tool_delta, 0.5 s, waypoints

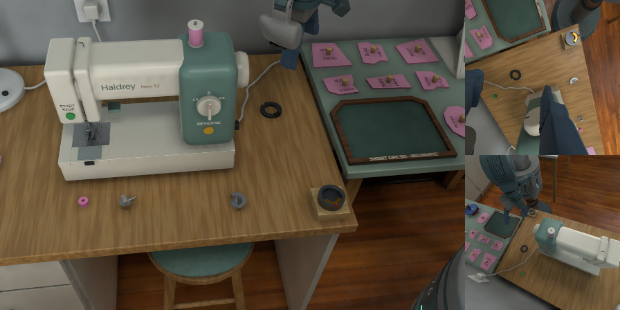R 137 555 705, 0 100 0, -47 0 -88, 90. Camera 833, 3 77 64, 100 -4 0

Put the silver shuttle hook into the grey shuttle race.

R499507595502495496500
